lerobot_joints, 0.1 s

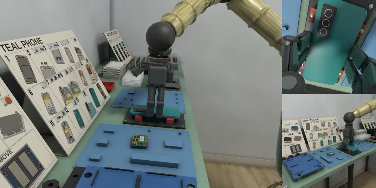R joints 128 5 66 103 -54 -66 61, 582 204 40, 0 0 -100, 36 -93 0, 73. Torso joints 442. Camera 309 859 338, 42 -84 -34, -89 -46 4
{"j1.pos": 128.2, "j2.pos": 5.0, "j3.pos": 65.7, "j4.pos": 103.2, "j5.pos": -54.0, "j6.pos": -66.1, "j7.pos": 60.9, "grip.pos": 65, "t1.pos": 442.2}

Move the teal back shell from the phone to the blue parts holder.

{"j1.pos": 127.4, "j2.pos": 5.4, "j3.pos": 66.8, "j4.pos": 103.1, "j5.pos": -54.9, "j6.pos": -67.2, "j7.pos": 61.6, "grip.pos": 57, "t1.pos": 442.7}
